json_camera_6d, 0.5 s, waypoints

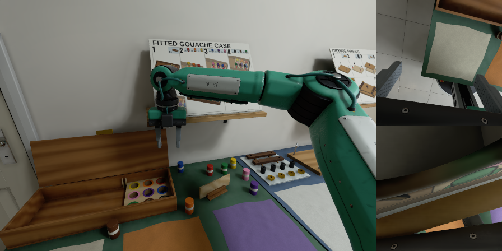R -64 61 504, -1 93 36, 100 -2 7, 50. L -460 49 237, 0 94 34, 95 -11 29, 110. Base. Head -18 20. Camera 487, 0 -94 -34
{"right": {"position": [-0.064, 0.061, 0.504], "rotation": [-0.075, -0.361, 0.929, 0.997, -0.018, 0.074], "gripper": 0.050}, "left": {"position": [-0.460, 0.049, 0.237], "rotation": [-0.311, -0.326, 0.893, 0.950, -0.107, 0.292], "gripper": 0.110}, "base": [0.000, 0.000, 0.000], "head": [-0.316, 0.349]}

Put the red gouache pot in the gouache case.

{"right": {"position": [-0.028, 0.077, 0.520], "rotation": [0.173, -0.361, 0.916, 0.985, 0.073, -0.157], "gripper": 0.050}, "left": {"position": [-0.460, 0.049, 0.238], "rotation": [-0.311, -0.326, 0.893, 0.950, -0.107, 0.292], "gripper": 0.110}, "base": [0.000, 0.001, 0.002], "head": [-0.316, 0.349]}
